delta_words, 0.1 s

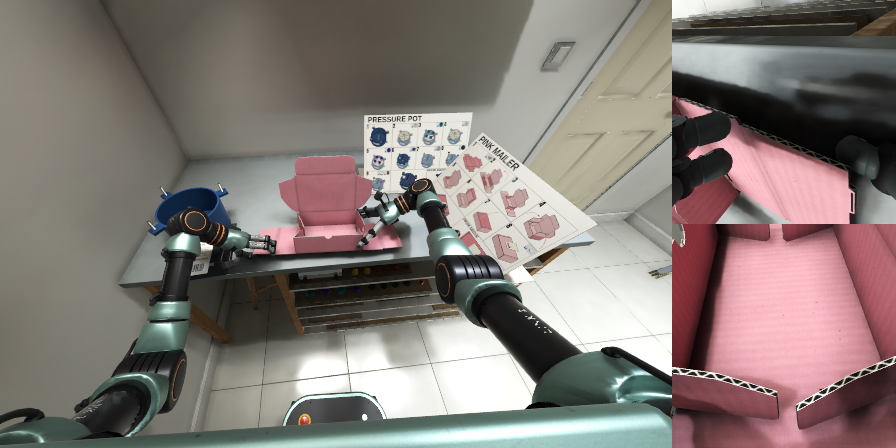R 72 573 491, -83 53 -15, -3 22 98, 126, tips 0 -80 143, 12 78 143, -12 78 145. L -223 592 405, 57 80 19, -82 56 9, 57, tips 0 38 135, 12 -36 137, -12 -37 137. Base. Head -3 48. Camera 1421, 0 75 67, 100 0 0

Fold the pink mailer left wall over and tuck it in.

R down 4 away 1 tipaway 2t500526508i500480507m500474507 L right 4 up 1 away 17 tipaway 0 open 1t500500500i500500500m500500500 B500500500
